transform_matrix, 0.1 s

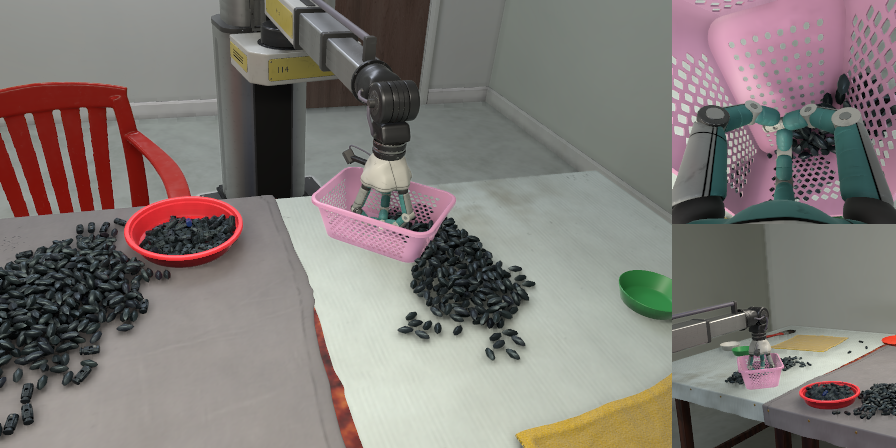R 839 -96 29, 0 0 -100, 8 100 1, 8, tips 0 -14 132, 6 4 131, -13 8 132. Camera 1637 -589 613, -76 38 -53, 42 91 5
matrix: -0.997 0.083 0.004 0.839 0.083 0.997 0.005 -0.096 -0.004 0.005 -1.000 0.029; gripper: 0.008; thumb: 0.000 -0.014 0.132; index: 0.006 0.004 0.131; middle: -0.013 0.008 0.132

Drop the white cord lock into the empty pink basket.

gripper: 0.005; thumb: 0.000 -0.013 0.132; index: 0.005 0.003 0.130; middle: -0.012 0.006 0.132
